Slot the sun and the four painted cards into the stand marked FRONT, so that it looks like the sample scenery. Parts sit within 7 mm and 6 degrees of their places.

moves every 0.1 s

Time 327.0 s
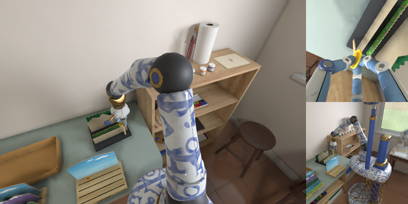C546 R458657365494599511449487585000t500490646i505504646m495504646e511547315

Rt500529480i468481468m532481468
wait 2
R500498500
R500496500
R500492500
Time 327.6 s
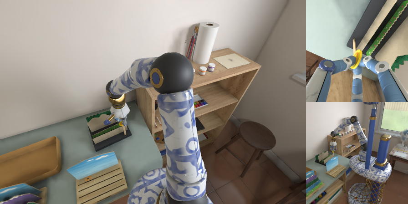C546 R458656365494599511449487585000t500490646i505504646m495504646e512547315

R500490500
R500489500
R500490500
R500492500
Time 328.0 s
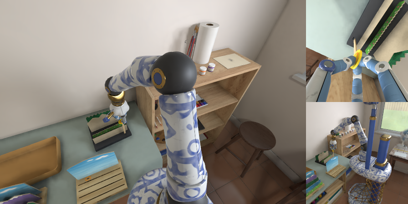C546 R458651365494599511449487585000t500490646i505504646m495504646e512546313

R500494500
hold
hold
hold
R499488495
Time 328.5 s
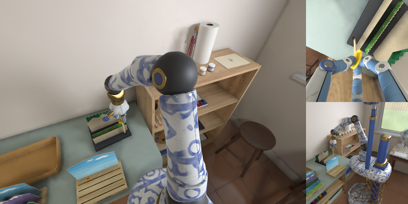C546 R458650365494599511449487585000t500490646i505504646m495504646e513545312

R498475489
R497467479
R495465470500501500500
R494465464
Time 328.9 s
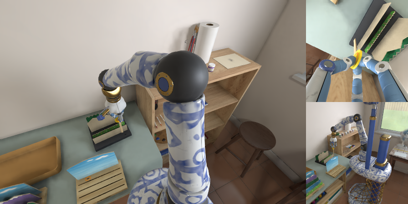C546 R457638356494599512450487585000t500490646i505504646m495504646e515540301

R494465461500501500500
R494467460
R494469459500501500500
R495471458
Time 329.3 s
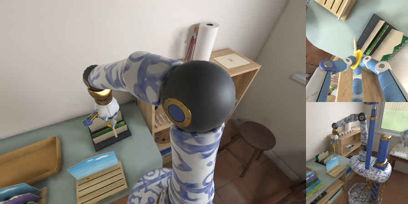C546 R455624339494599513451486586000t500490646i505504646m495504646e517535282

R496472456500501500500
R496477454
R495484454500501500500
R490495457500502501500e503502470
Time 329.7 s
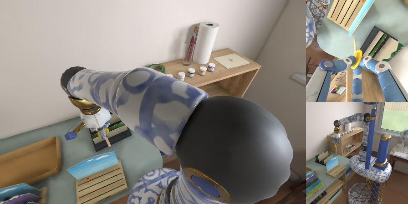C546 R453614320494599514452484586000t500490646i505504646m495504646e520534264

R484506461e500502484
R476518467500501500500e495500506
R470527473500501500500e491498526
R467533478500502501500
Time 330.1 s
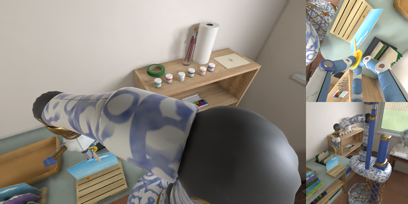C546 R444621305494599516454483587000t500490646i505504646m495504646e518534265

R467535482501503501500
R468538485501503502500
R470540487501502502500
R474539490502502502500
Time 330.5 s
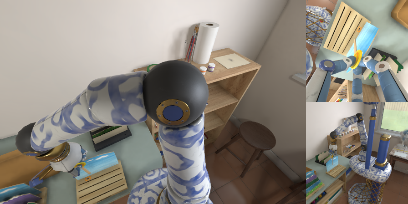C546 R433635298494598517457482589000t500490646i505504646m495504646e507537290

R479537494502502501500
R487528500
R494519503
R498510503500500501500
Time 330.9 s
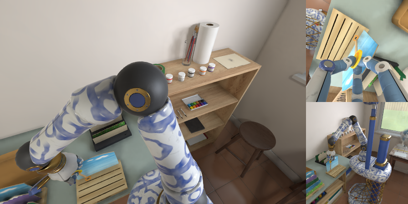C546 R425649297493598518459480589000t500490646i505504646m495504646e496543298

R500505502
R500503501
hold
hold
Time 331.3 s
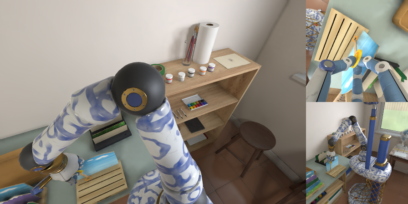C546 R425651297493598518460480589000t500490646i505504646m495504646e495544298

hold
hold
R501501500
R501503500
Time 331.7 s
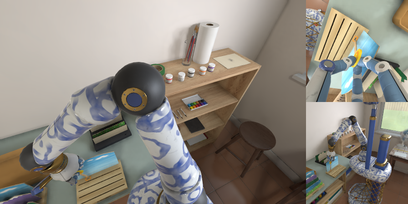C546 R425651297492598518459480589000t500490646i505504646m495504646e495544298

R501504501
R501505502
R501504502
R501503502
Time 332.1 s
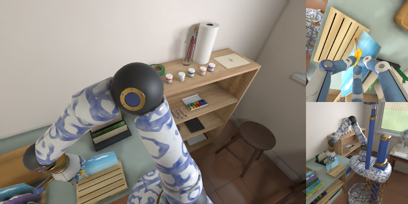C546 R425653298492598518459480589000t500490646i505504645m495504645e494544299

R501503502
R500500500
hold
hold
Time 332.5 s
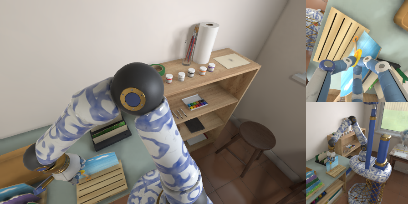C546 R425653298492598518459480589000t500490645i505504645m495504645e495544299

R500500500
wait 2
R499496499
R498493497
R499494498
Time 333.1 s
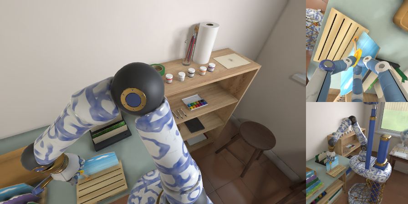C546 R425651297492598518460480589000t500490645i505504645m495504645e495544298

hold
hold
hold
R500500501498500501500
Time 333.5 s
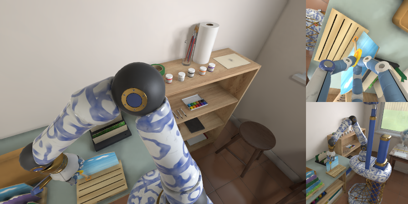C546 R425651297492598518459480589000t500490645i505504645m495504645e495543298

R501502503495501502500
R501503505494501503500
R501504504
R501504503
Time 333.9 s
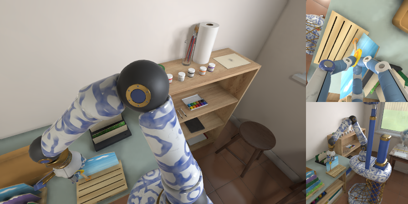C546 R425652299490599512461485591000t500490645i505504645m495504645e497544300

R501503502
R501503501
R501503501
R500503501
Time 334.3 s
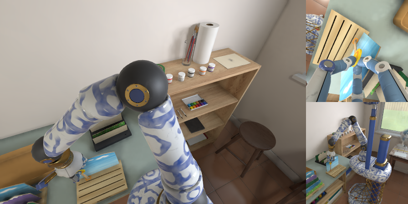C546 R425654299490599512461485591000t500490645i505504645m495504645e497544301

R500503501
R500503500
hold
R500500500
hold
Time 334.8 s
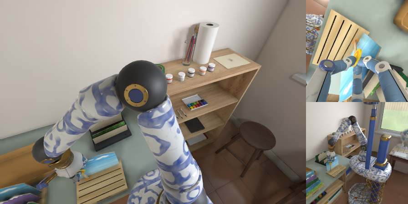C546 R425654299490599512461485591000t500490646i505504646m495504646e496544301

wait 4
Rt500521487i475485478m525485478
Rt500508496i490494494m510494494
Rt500499500i501500500m499500500
Rt500499500i501500500m499500500
Rt500499500i501500500m499500500
Rt500498499i501500499m499500499
Rt500494499i506503499m494503499
